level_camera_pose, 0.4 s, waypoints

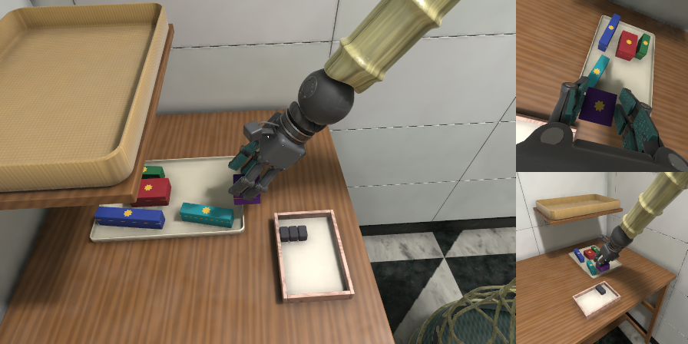R -35 501 431, -60 80 -3, -6 -1 100, 54. Camera 615, -1 75 67, 100 1 0
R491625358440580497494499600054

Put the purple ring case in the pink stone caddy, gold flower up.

R519627337441581496493500600046
